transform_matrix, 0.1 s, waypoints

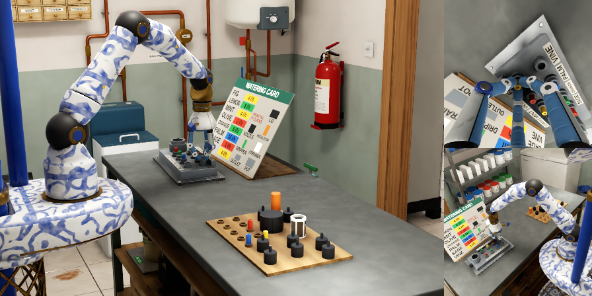R 517 190 72, 0 0 -100, -29 96 0, 7, tips 0 -11 146, 9 5 146, -11 6 146. Base. Camera -233 -1672 620, 39 89 -25, 91 -41 -2
matrix: -0.958 -0.286 -0.003 0.517 -0.286 0.958 0.004 0.190 0.002 0.004 -1.000 0.072; gripper: 0.007; thumb: 0.000 -0.011 0.146; index: 0.009 0.005 0.146; middle: -0.011 0.006 0.146
base: 0.000 0.000 0.000

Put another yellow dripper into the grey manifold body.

matrix: -0.958 -0.286 -0.002 0.517 -0.286 0.958 0.004 0.191 0.001 0.004 -1.000 0.072; gripper: 0.000; thumb: 0.000 -0.004 0.143; index: -0.001 -0.001 0.141; middle: -0.002 0.001 0.141
